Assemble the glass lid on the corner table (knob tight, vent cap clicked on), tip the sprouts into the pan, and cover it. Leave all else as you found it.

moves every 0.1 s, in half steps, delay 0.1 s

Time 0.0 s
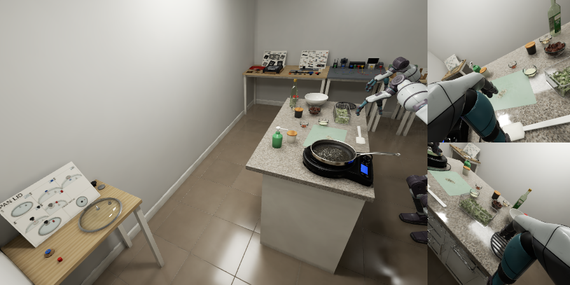C532 R850686704499600500402499522119t521486652i530630654m506630655e958708707 L764683593501600500597499478119t522514652i530370654m506370654e780653474

hold
R500496500 L500496500e498504503
R500488500e490498503 L500488500e491516508
R501476498e486492505 L503476500e488518513
R501464498e485482504 L502464501e491510516
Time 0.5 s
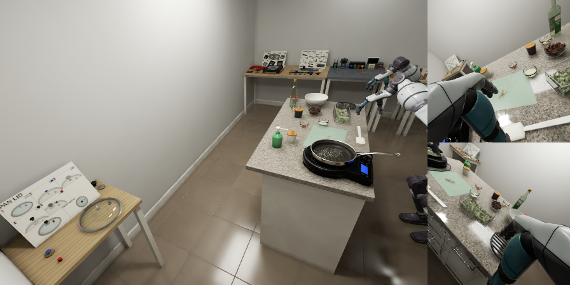C532 R850684704499600500402499522119t521486652i530630654m506630655e957708707 L764681593501600500597499478119t522514652i530370654m506370654e779654475

R502454501e488468503 L500454500e494496515
R502446501e488460503 L501444498e496488515
R501438498e485454506 L501438498e498484516
R501440498502500501500e486456505 L500442500499500502500e500480517
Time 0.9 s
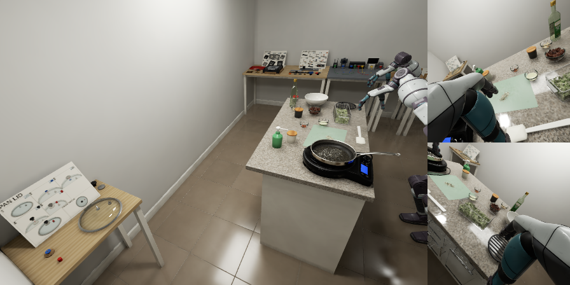C532 R850674704499600500402499522119t521486652i530630654m506630655e954702708 L764671593501600500597499478119t522514652i530370654m506370654e778654478

R500448500e490458503 L499450502e500478513
R499452502e493458502 L502450501e502474511
R499454502e496458502 L502454501e501474508
R500454500e496458502 L500454500e502472507
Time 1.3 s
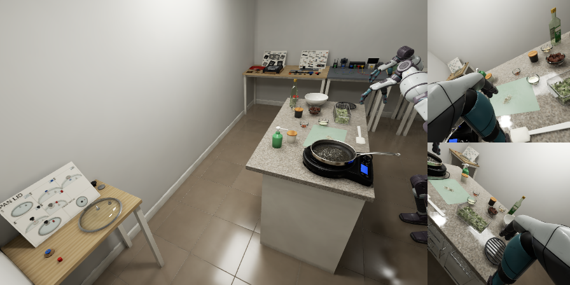C532 R850663704499600500402499522119t521486652i530630654m506630655e952693709 L765660593500600500597500478119t522514652i530370654m506370654e778650480

R501458498e496462502 L500458500e500474507
R501458498e497464500 L500458500e502476507
R500454500e496460502 L500454500e502472507
R500460500e497462500 L500458500e504474505
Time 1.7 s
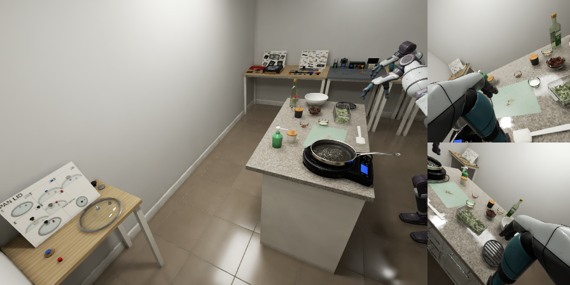C532 R850654704499600501402498522119t521486652i530630654m506630655e951685709 L764651593500600500597500478119t522514652i530370654m506370654e778645482

R502456501e497462500 L500458500e504474505
R502454501e497458500 L500454500502500501500e505470506
R500454500e497458500 L500454500e505472506
R500454500e497458500 L500456500e506474509
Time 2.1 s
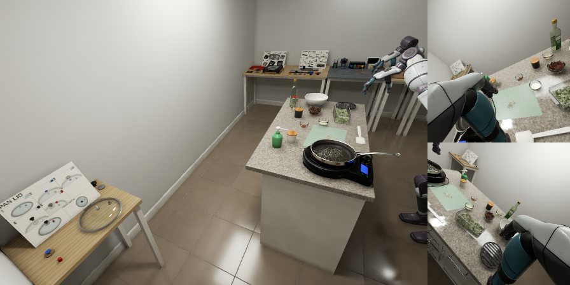C532 R851645704499600501402499522119t521486652i530630654m506630655e950677709 L764642593500600500597500478119t522514652i530370654m506370654e779639484

R500454500e497458500 L500454500e506474512
R500464500e498464499 L500464500e507480510
R499470502e501470496 L499474502498500499500e508486509
R497476500e501474496 L499478502e508490509
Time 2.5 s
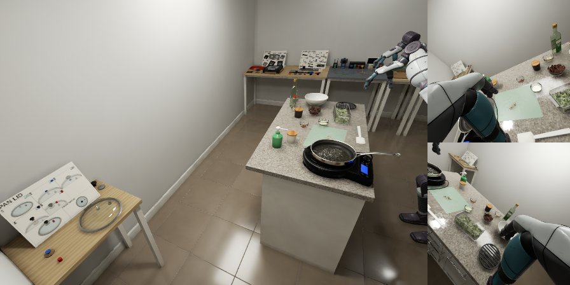C532 R851637704499600500402499522119t521486652i530630654m506630655e950669709 L765634593500600500597500478119t522514652i530370654m506370654e780634485

R497488500e497486498 L497492500e504508511
R497502500498500499500e494500501 L497506500e500522513
Le498514509
L499496502500500500500
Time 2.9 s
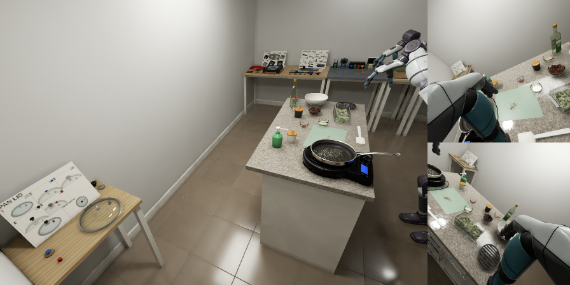C532 R850636704500600500402500522119t521486652i530630654m506630655e950666709 L764633593501600500597499478119t522514652i530370654m506370654e781635487

hold
hold
hold
L500500500
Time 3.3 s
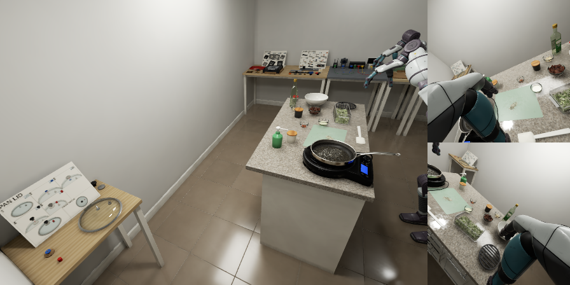C532 R850635704499600500402499522119t521486652i530630654m506630655e949666709 L764633593501600500597499478119t522514652i530370654m506370654e781635488

L499504504497504500500e501490496
L496510509497508500500e501480488
L493514512496514502500e503470482
L492522514493518502500e505464474
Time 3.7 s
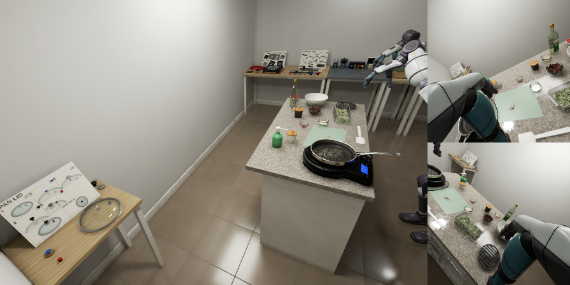C532 R850635705499600500402499522119t521486652i530630654m506630655e949666709 L763634594500600498597499474119t522514652i530370654m506370654e781634487

L489526512492520501500e507454470
L483534510493522500500e509450464
L476540505493524500500e513444457
L470544497494524498500e516438452
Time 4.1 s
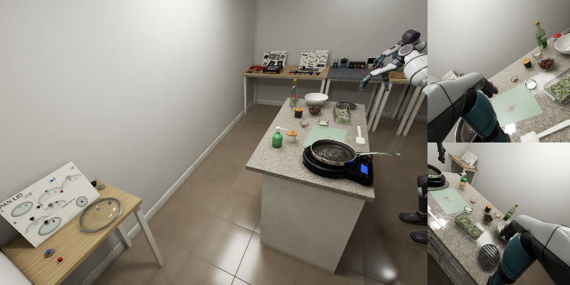C532 R850635705499600500402499522119t521486652i530630654m506630655e949666709 L761640596499600492592498460119t522514652i530370654m506370654e783625482

L465548486495522496500e520438447
L458546476498520496500e523438442
L453542467501518496500e526438442
Re500500500 L447540457504516495500e530442440
